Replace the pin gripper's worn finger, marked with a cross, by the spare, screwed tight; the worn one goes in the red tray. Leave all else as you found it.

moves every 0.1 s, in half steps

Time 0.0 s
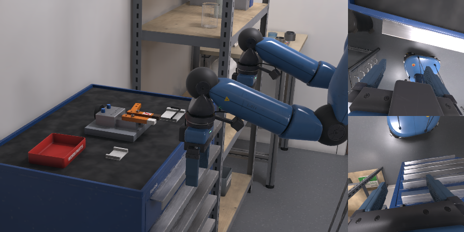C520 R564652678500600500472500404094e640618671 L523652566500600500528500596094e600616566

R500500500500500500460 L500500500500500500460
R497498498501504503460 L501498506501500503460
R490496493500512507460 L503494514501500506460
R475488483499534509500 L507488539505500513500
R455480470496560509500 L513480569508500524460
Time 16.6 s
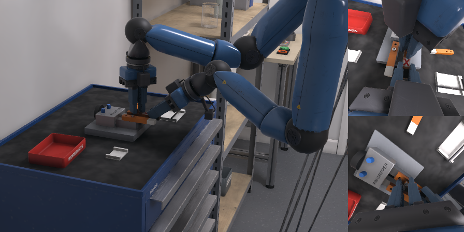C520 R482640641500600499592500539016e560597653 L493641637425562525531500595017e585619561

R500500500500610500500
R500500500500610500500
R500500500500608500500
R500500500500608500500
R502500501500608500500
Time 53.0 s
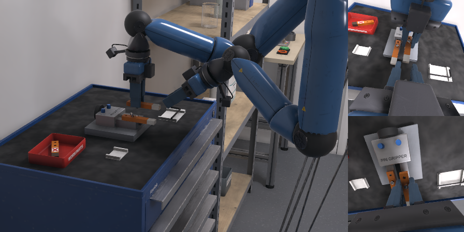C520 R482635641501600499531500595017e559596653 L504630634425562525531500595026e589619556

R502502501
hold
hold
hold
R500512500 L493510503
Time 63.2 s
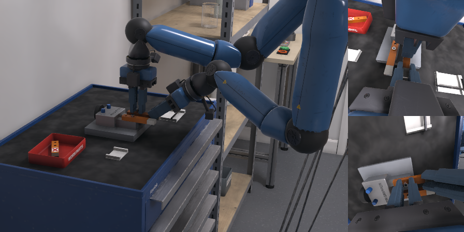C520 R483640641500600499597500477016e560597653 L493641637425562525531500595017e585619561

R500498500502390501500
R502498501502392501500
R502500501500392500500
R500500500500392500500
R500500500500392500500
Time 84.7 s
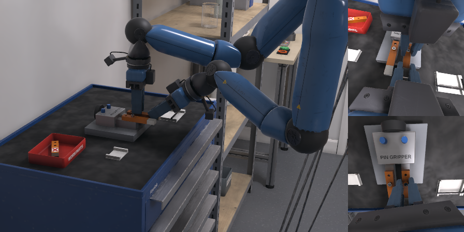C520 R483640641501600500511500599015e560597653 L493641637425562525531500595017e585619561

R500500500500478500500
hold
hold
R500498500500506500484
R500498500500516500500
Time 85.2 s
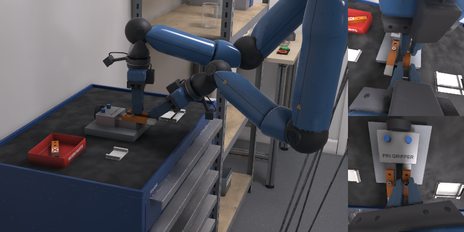C520 R483640641501600500510500600015e560597653 L493641637425562525531500595017e585619561

R501500498500552500500
R503500499500588500500
R502500501500604500500
R500500500500608500500
R500500500500610500500
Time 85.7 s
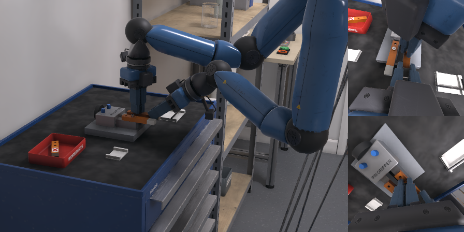C520 R483640641500600500582500557008e560597653 L493641637425562525531500595017e585619561

R500500500500610500500
R500500500500608500500
R502500501500608500500
R502500501500610500500
R502500501500610500500
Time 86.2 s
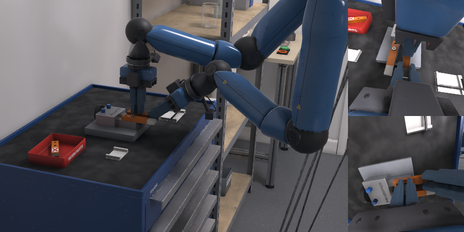C520 R483640641500600500591500458008e560597653 L493641637425562525531500595017e585619561

R502500501500608500500
R502500501500608500500
R502500501500610500500
R503500499500608500500
R503500499500608500500
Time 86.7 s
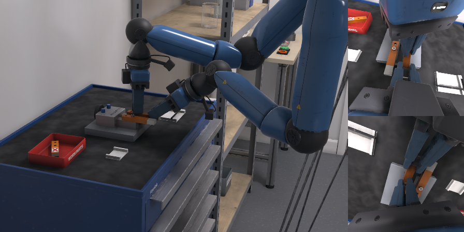C520 R483640641499600500510500401008e561597653 L493641637425562525531500595017e585619561

R503500499500608500500
R503500499498608499500
R503500499498608499500
R503500499500610500500
R503500499500610500500
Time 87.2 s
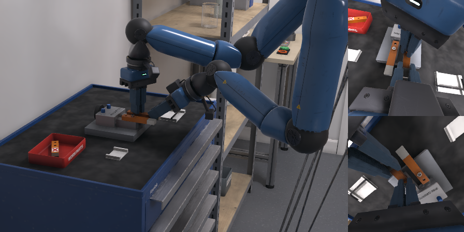C520 R483640641500600501419500441008e560597652 L493641637425562525531500595017e585619561

R503500499500608500500
R503500499500608500500
R503500499500608500500
R501500498498608499500
R501500498500610500500
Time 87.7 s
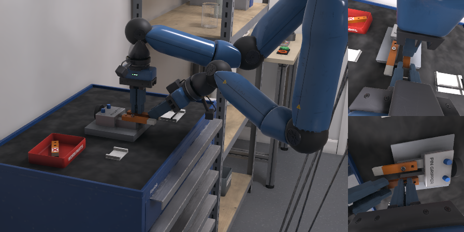C520 R483640641500600501404500529008e560597652 L493641637425562525531500595017e585619561

R501500498500610500500
R501500498500608500500
R501500498500600500500
R501500498500562500500
R500500500500522500500
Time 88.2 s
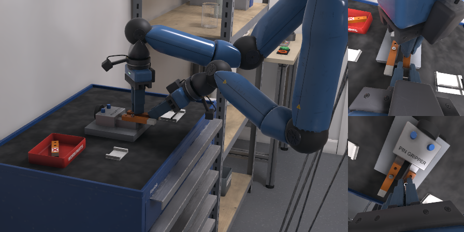C520 R483640641501600500463500593008e560597652 L493641637425562525531500595017e585619561

hold
hold
R501500498500496500515
R501500498499484502508
R501500498500448500500
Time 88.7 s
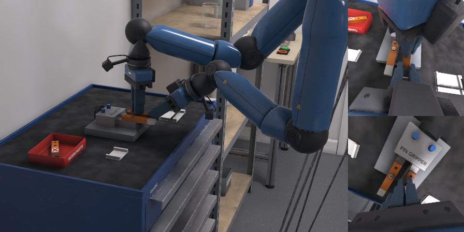C520 R483640641500600500454500589008e560597652 L493641637425562525531500595017e585619561

R500500500500410500500
R500500500500394500500
R500500500500392500500
R500500500500392500500
R502500501500390500500
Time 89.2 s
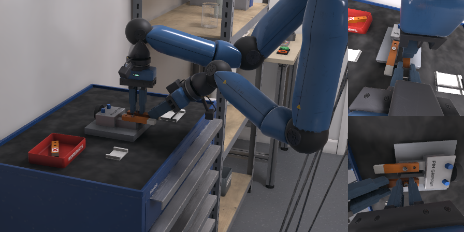C520 R483640641500600501400500509016e560597652 L493641637425562525531500595017e585619561

R502500501500392500500
R500500500500392500500
R500500500500390500500
R500500500500390500500
R499500502500392500500
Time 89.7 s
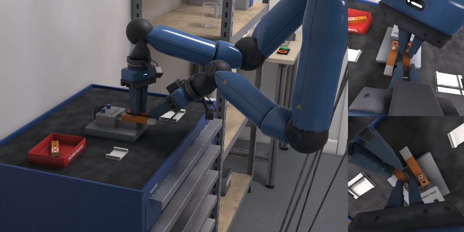C520 R483640641499600500442500419016e561597652 L493641637425562525531500595017e585619561

R499500502501392498500
R500500500500392500500
R500500500500392500500
R502500501500392500500
R502500501500390500500
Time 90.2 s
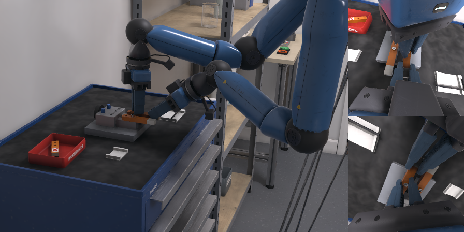C520 R483640641500600500540500408016e561597653 L493641637425562525531500595017e585619561

R500500500500390500500
R500500500500392500500
R500500500500392500500
R500500500502392501500
R500500500502390501500
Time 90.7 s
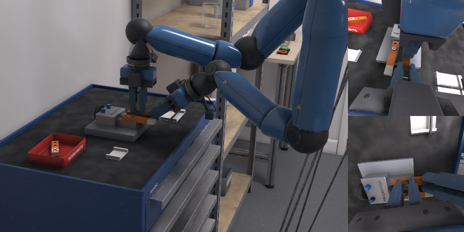C520 R483640641500600500599500487016e560597653 L493641637425562525531500595017e585619561

R500500500500390500500
R500500500500392500500
R500500500500392500500
R500500500500390500500
R500500500500392500500
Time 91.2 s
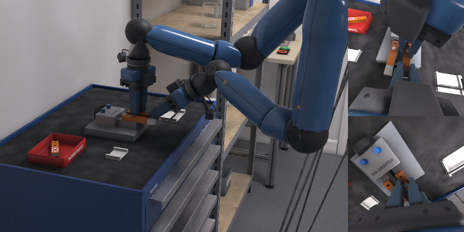C520 R483640641500600500561500579016e560597653 L493641637425562525531500595017e585619561

R500500500500392500500
R500500500500398500500
R501500498500436500500
hold
hold
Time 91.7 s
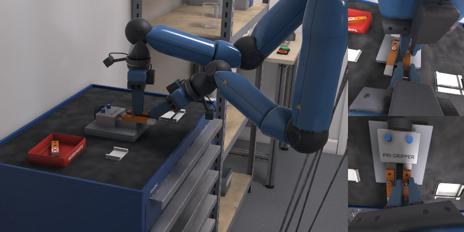C520 R483640641500600500507500600016e560597652 L493641637425562525531500595017e585619561

hold
R500500500500504500484
R500500500500514500500
R500498500500550500500
R499498502500588500500
